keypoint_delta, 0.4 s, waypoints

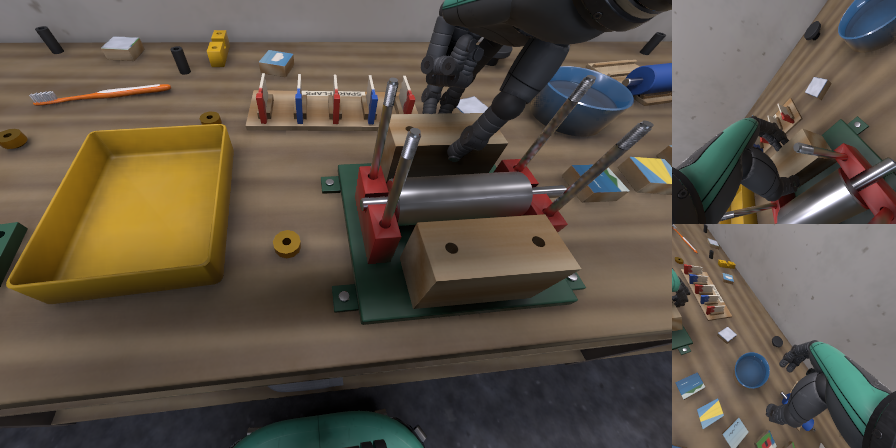R 428 7 324, 0 100 0, -52 0 85, 59, tips 15 10 124, 23 84 125, 6 84 126, -10 41 66, -21 39 59. L 118 163 234, -25 97 -3, 10 -1 -100, 44, tips 15 -17 124, 24 -76 126, 6 -76 126, -10 -43 56, -22 -41 51. Base. Head -7 36. Camera 248, 3 82 57, 100 -4 0

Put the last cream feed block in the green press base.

R500500500497500504502500496t500500500m500500500r500500499l500500500 L500510500499499515502499486t501474494i499513498m500514496r500500500l500500500 B500500500 E499500
